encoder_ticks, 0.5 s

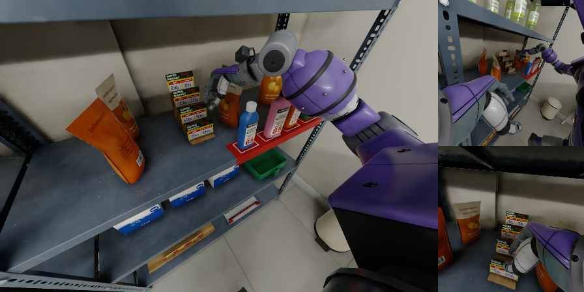R joints 67 64 -20 118 69 -68 51, 532 -234 167, 17 47 -87, 98 -8 16, 10, tips 15 29 125, 15 64 125, 6 44 74, -10 40 66. L joints 96 118 -62 125 157 -74 -17, 242 280 214, -41 -57 -71, -82 58 0, 46, tips 15 -16 124, 23 -78 126, 6 -77 125, -10 -40 66. Torso joints 426. Base. Head -31 44. Camera 158 -43 388, 61 -37 -70, -52 -85 0
2811,2775,1825,3389,2838,1274,2623,10,15,29,125,15,64,125,6,44,74,-10,40,66,3141,3393,1344,3469,3829,1201,1857,46,15,-16,124,23,-78,126,6,-77,125,-10,-40,66,426,0,0,2048,1690,2552

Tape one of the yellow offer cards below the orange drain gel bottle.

2927,2690,1660,3295,2677,1181,2412,10,15,29,125,16,64,126,6,44,75,-10,40,67,3141,3394,1343,3469,3829,1201,1856,46,15,-16,124,24,-78,126,6,-77,125,-10,-40,66,426,0,0,2048,1691,2552
